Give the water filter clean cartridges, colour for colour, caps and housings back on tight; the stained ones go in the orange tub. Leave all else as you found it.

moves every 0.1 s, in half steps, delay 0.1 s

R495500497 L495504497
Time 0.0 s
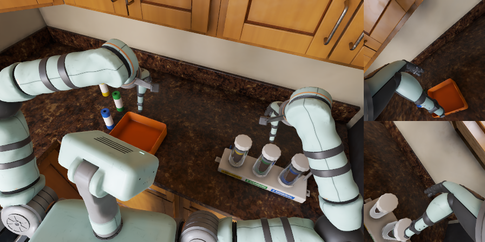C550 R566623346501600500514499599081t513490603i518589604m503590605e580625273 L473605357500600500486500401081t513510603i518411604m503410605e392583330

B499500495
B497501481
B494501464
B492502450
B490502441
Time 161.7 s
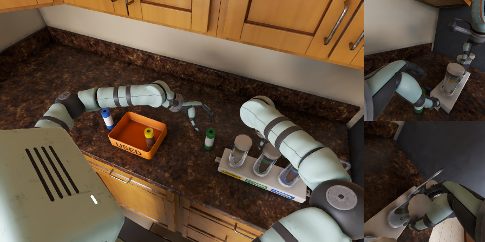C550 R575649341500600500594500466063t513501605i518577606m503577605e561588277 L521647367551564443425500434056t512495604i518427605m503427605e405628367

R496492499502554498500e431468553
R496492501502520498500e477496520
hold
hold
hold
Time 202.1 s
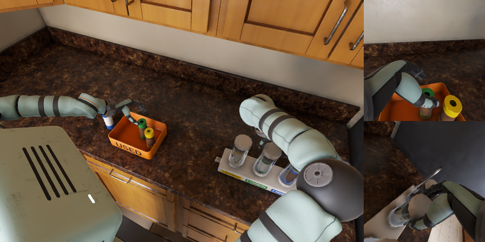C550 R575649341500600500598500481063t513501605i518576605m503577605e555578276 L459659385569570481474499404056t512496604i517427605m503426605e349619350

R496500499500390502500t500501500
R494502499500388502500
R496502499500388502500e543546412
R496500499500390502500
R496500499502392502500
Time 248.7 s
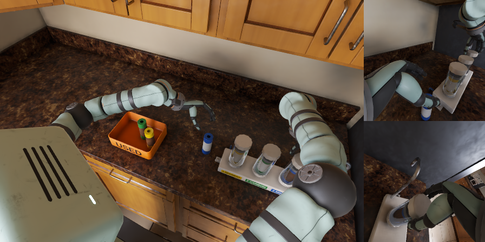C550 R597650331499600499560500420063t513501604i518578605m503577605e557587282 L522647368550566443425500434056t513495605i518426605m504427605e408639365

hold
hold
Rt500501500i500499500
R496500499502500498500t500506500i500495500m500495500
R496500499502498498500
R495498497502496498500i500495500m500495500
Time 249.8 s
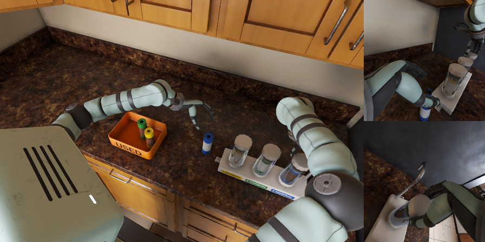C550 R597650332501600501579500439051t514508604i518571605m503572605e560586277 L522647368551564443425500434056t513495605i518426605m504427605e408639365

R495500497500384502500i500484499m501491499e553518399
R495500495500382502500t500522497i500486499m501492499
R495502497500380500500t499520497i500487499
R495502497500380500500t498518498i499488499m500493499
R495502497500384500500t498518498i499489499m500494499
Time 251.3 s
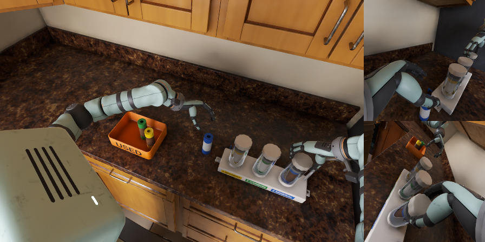C550 R597649331500600500426500567051t515508605i518571605m503571605e577611254 L522647368551565443425500434056t513495605i518426605m504427605e408639365

Rt497514498i499491499
Rt498513499i500492500m501495500
R494502499500504500500t499506500i500496500m500498500e500518514
R494502499500510500500t501500500i500501500m500501500e501518506
R496502499500524500500t500499500e502516486
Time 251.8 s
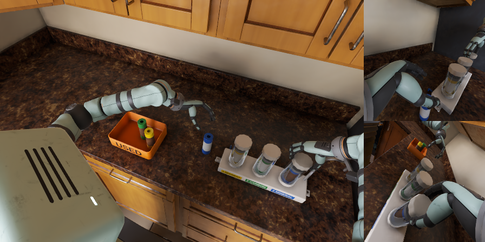C550 R596650331500600499426500567052t513507605i518571605m503572605e577612256 L522647368551565443425500434056t513495605i518426605m504427605e408639365

R496502499500544500500t501499500i500502500m500502500e507516469
R496502499500572500500t500498500i500502500m500502500
R496500501500600498500t501496500i500504500m500504500
R496498499500614498500t500496500i499504500
R494498499500616500500
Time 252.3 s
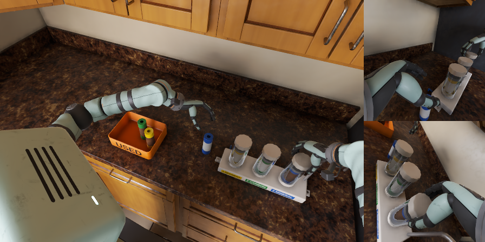C550 R597650331500600499482501598059t514503605i518575605m503575605e579611242 L522647368551565443425500434056t513495605i518426605m504427605e408639365

R494500501500616500500t499499500
R496500501500616500500
R496500501502618498500
R496500501500618498500
R498500500500618498500
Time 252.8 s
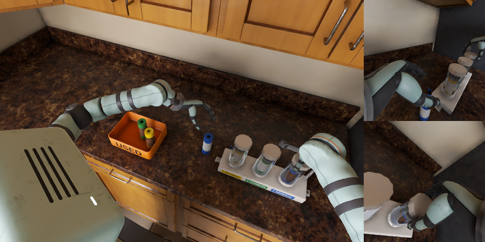C550 R596650331499600501580500561063t513501604i517577605m503577605e577604240 L522647368551565443425500433056t513495605i518426605m504427605e408639365

R498500498498618498500
R496500499498618498500e473478601
R496500499498618498500
R495496497498604498500
R491500497496582501500e453472580
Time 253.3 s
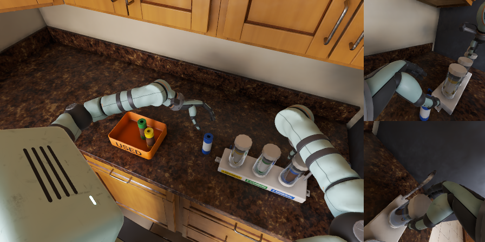C550 R597650331500600501590501457063t513502604i517577605m503577605e571598265 L522647368551565443425500433056t513495605i518426605m504427605e408639365

R491502497496570501500e433450581
R496494499500558498500e432458573
R498488500503534495500
hold
hold
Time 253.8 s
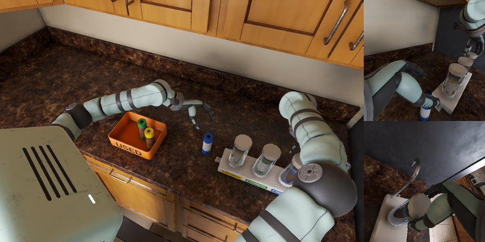C550 R597649332500600500559500419063t513502604i517577605m503577605e556587282 L521647368551564443425500433056t513495605i518426605m504427605e408639365

hold
hold
R496500499500500498500t500501500i500499500m500499500
R496500499500498498500t500505500i500495500m500495500
R496500499500494500500
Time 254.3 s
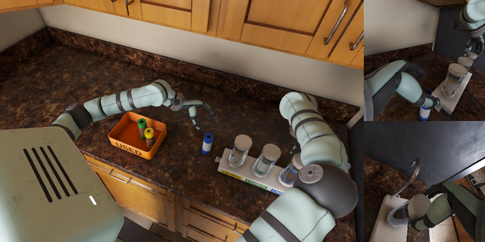C550 R597650331500600500559500420062t513502604i517576605m503576605e557587282 L522647368551565443425500433056t513495605i518426605m504427605e408639365

R495500497500490500500t500505500i500495500m500495500
R493500497500476500500t500501500i500499500m500499500
R496500499500456500500t500510500i500494500m500497500
R496502499500424500500t500520498i500488499m500494499e535496440
R495502497500396500500t500527496i500483498m500491498
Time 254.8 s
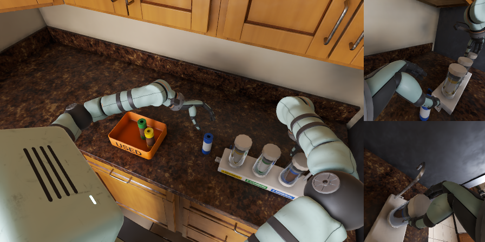C550 R597650332500600500579500438052t514506605i517571605m503572605e559585277 L522647368551564443425500434056t513495605i518426605m504427605e408639365

R495500497500384500500
R495500497500382502500i500483498m501490499
R495502497500382502500t499522497i500486499m501491499
R493502497500382500500t499520497i499487499m501492499
R493502497500384500500t499517498i499489499m500494499
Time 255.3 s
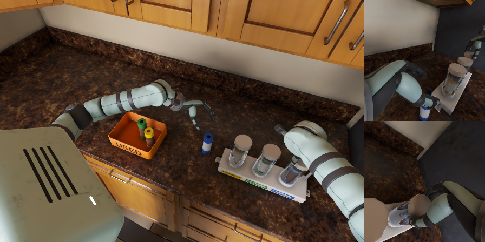C550 R597649332500600500591500541050t514508605i518570605m503571605e571588251 L522647368551565443425500433056t513495605i518426605m504427605e408639365

R495502497500386502500t499514498i499491499
R495502497502388502500t499512499i500491499m500495499
R495502497502390502500m501494499
R497500496500390500500i500492499
R497500496500386502500i500492500
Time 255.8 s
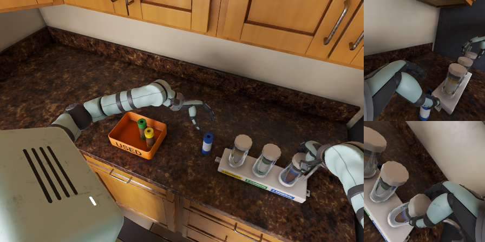C550 R596649331500600499508501600051t513507604i518571605m503571605e575597238 L521647368551565443425500433056t513495605i518426605m504427605e408639365

R495500497502382502500e510566579 Le526494498
R493498497502382502500e504580609
R493502497501416504500t499514499i499491500
R493502497500464502500t499516498i499489499m500493499
R493500497500490500500t499517498
